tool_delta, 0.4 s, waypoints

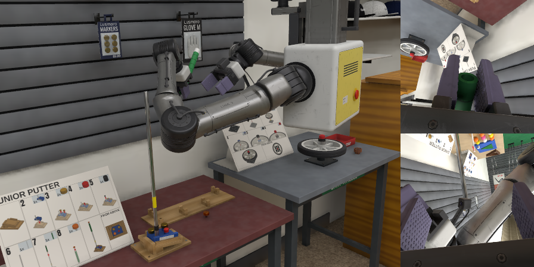R 36 210 1321, -72 59 -35, 43 0 -90, 94. L -73 239 1397, 23 87 44, -88 0 47, 20. Base. Camera 774, -1 27 96, 100 4 0

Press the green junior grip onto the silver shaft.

R500500500 L548495380482448481498 B500500500
